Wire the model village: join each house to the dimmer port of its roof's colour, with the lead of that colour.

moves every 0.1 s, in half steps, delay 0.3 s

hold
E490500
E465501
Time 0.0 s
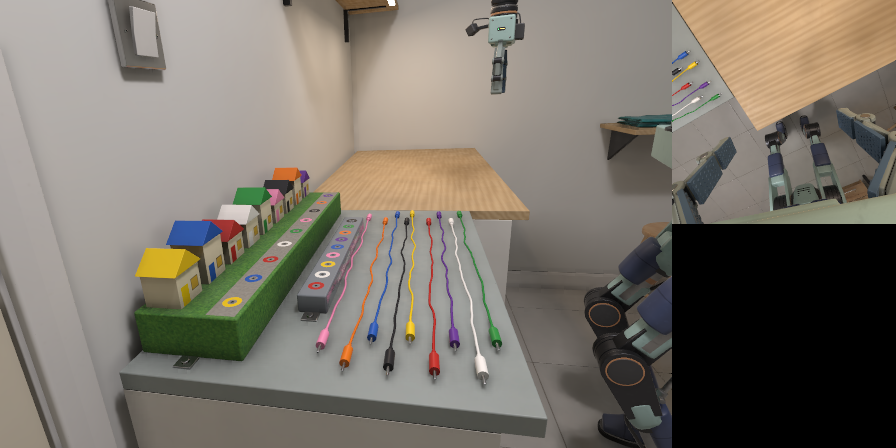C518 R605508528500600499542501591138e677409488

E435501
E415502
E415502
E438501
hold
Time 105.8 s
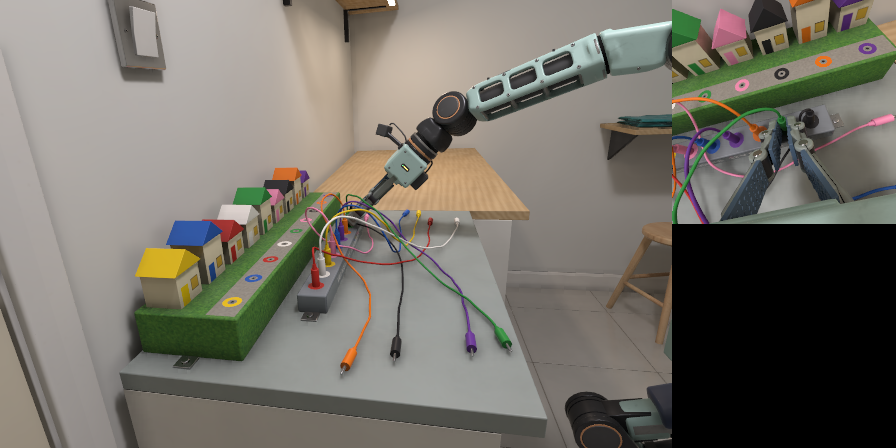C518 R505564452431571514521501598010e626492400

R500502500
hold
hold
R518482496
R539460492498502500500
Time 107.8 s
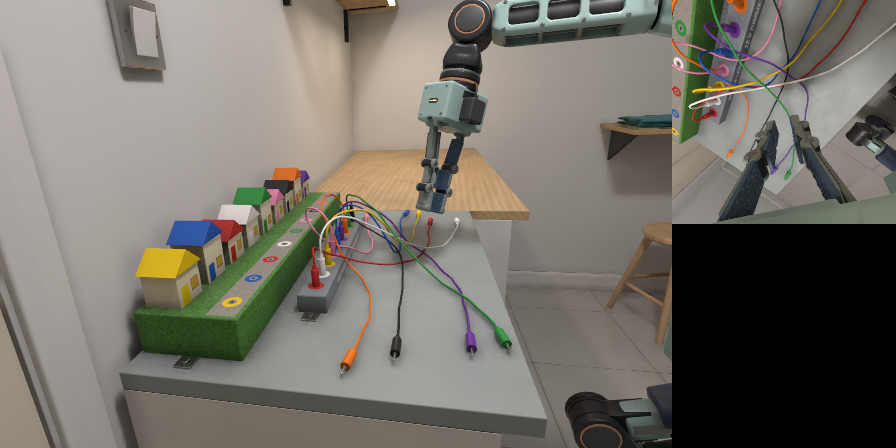C518 R537547405479594474584531544020e633488390

R527516413459532472500
R524526419459532472500
R519538433462530473500
R509550455466526476500
R501556475472522481500
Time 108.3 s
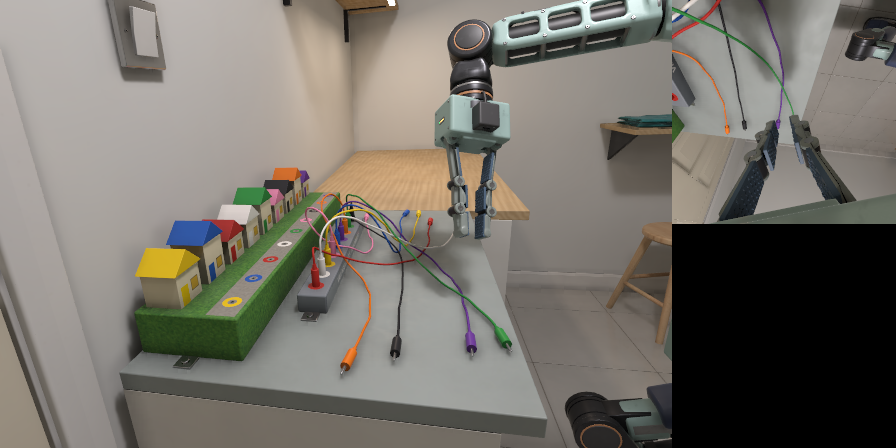C518 R545551381491583444599515506020e634487389

R499552488481514488500
R500538492493506495500
R499520496
R500506498500500500500
hold
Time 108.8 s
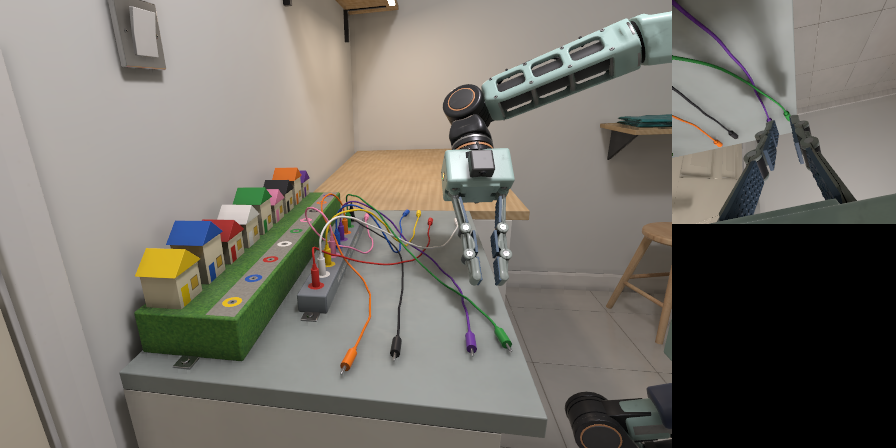C518 R546564373491570429599500487020e630489391

hold
R499506474500494500497
R497514447500490500500
R495520436502488500500
R495524440502490500500
R497528458500494500500
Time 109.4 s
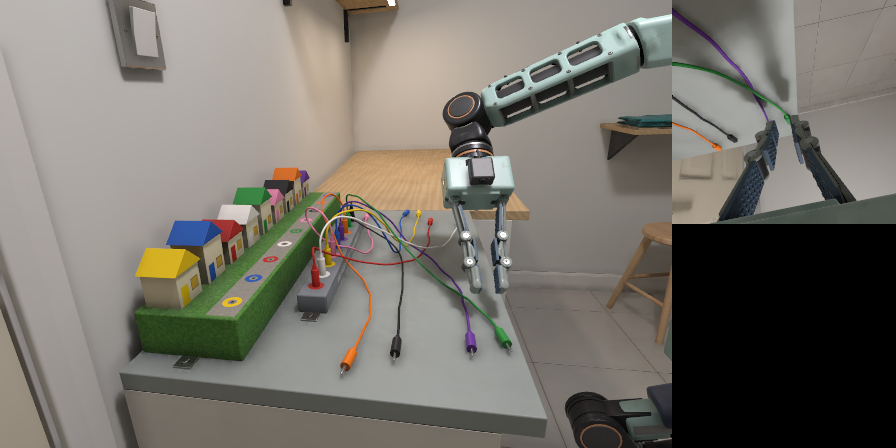C518 R546565369493570429600500490017e629489390

R499528484
R499518496
hold
hold
R502500500500500500482
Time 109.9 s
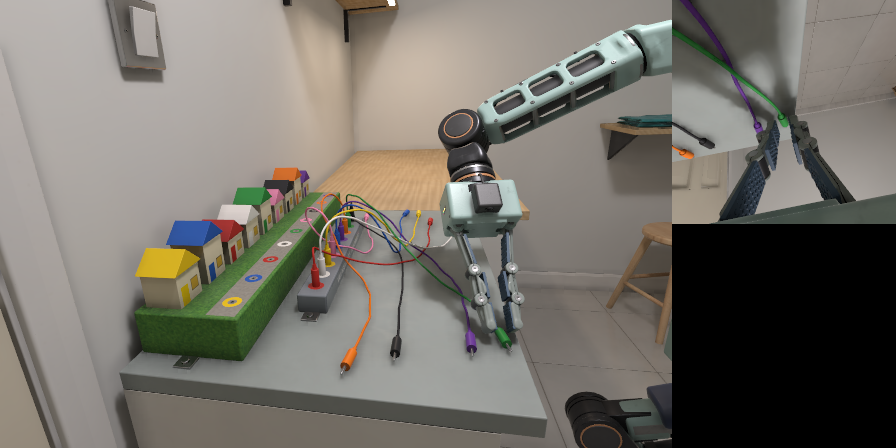C518 R545572358497570429600500496017e626490388

hold
R500500500
hold
hold
hold
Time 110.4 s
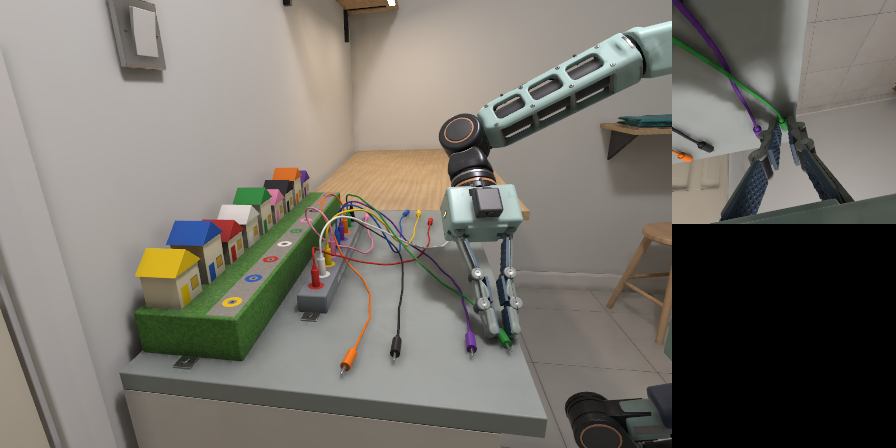C518 R545572358497570429600500496011e626490388

R498496502502500502500
R493474508512500508500
R486448513522502516500
R477428527534504526500
R464416544544502534500
